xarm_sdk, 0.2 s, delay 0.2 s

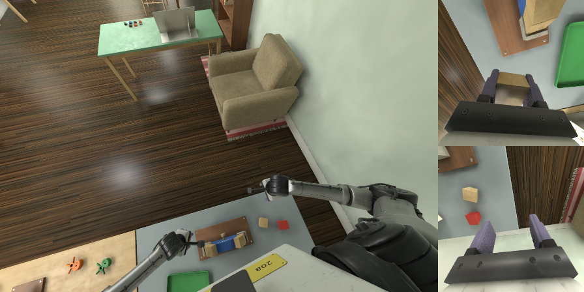R 206 -284 229, 0 0 -100, 99 -13 0, 64. L 157 173 147, -11 -16 -98, -82 57 0, 43. Base. Camera 215 -23 1008, 38 -16 -91, -39 -92 0
right.set_servo_cartesian([206.4, -284.3, 228.8, 179.9, 0.0, 82.5])
right.set_gripper_position(583)
left.set_servo_cartesian([157.0, 172.9, 147.0, -179.8, -10.8, -124.9])
left.set_gripper_position(391)
base.move(0.0, 0.0, 0.0)

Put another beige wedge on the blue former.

right.set_servo_cartesian([206.4, -284.3, 228.9, 179.9, 0.0, 82.5])
left.set_servo_cartesian([99.9, 99.5, 174.9, -179.9, -20.7, -107.2])
left.set_gripper_position(301)
